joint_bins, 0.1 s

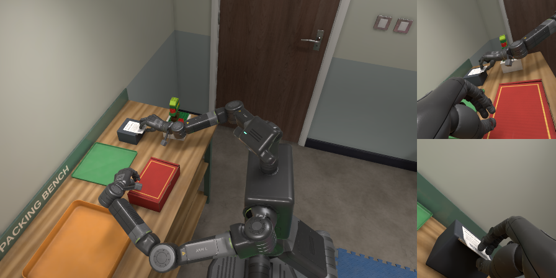R joints 60 62 -70 88 -19 -41 94, 691 -448 84, 66 -27 -70, 70 -11 71, 10, tips 15 35 125, 24 59 126, 6 61 126, -10 41 66, -21 39 60. L joints 78 18 -58 64 110 -66 -34, 592 -38 160, -22 -42 -88, -31 89 -34, 4, tips 15 -37 125, 23 -56 125, 6 -56 125, -10 -40 66, -22 -40 59. Torso joints 254. Base. Camera 170 804 1311, 9 -70 -70, -99 -15 2

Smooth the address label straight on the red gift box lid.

128 128 128 128 128 128 128 0 128 129 128 128 127 128 128 127 128 128 128 128 128 128 128 128 128 128 128 128 128 128 11 128 128 128 128 128 128 128 128 128 128 128 128 128 128 128 128 128 128 128
